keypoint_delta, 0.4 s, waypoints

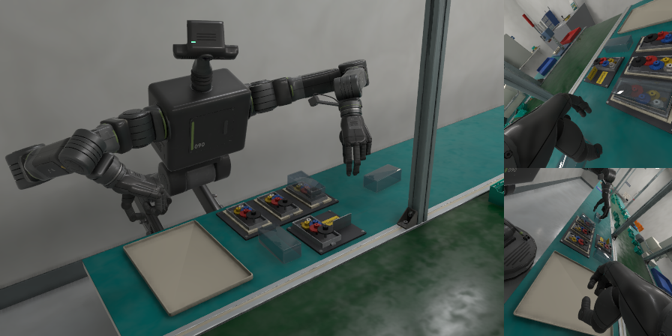R -264 539 899, 0 100 0, 92 0 38, 7, tips 18 31 107, 18 63 108, 6 43 74, -10 40 66, -21 39 60. L 237 582 1204, 0 100 1, -3 -1 100, 60, tips 15 -9 124, 24 -84 125, 7 -84 125, -10 -40 66, -21 -39 60. Base. Camera 661, -3 43 90, 100 7 0

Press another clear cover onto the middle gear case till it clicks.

R500500500504500501496500498t500500500i500499500m500500500r500500500l500500500 L566502515458500492544500509t500500500i500500500m500500500r500500499l500500500
